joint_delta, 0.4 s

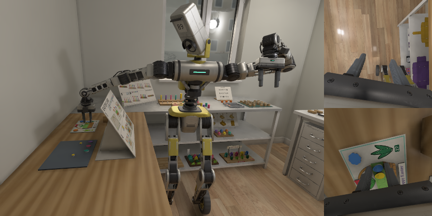R joints 111 130 -124 46 -88 69 -87, -83 -730 23, 1 0 -100, -12 99 0, 32. L joints 133 74 -97 129 -73 95 -134, 346 269 384, 34 -6 -94, -17 -98 0, 60. Torso joints 417. Base. Camera 1126 -290 495, -95 7 -29, 7 100 4

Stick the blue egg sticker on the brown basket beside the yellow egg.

R468505525526506509512500 B500500500
